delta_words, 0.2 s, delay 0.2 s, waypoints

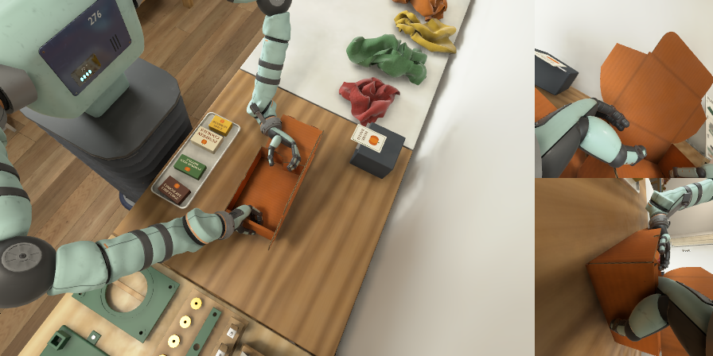R 9 759 170, 51 81 -29, 48 1 88, 6, tips 12 28 104, 18 46 105, 3 48 104. L 76 710 335, -22 9 -97, -97 12 23, 37, tips 18 -17 104, 18 -64 105, 6 -68 106. Base. Camera 780, 5 92 38, 100 -6 0

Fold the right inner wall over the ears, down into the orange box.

R right 1 down 15 near 1 tipaway 1 ccw 1 tipright 1 close 6t503519493i499491495m500497498 L left 1 down 8 tipnear 1 open 1t495502500i500500500m498501500 B500499500
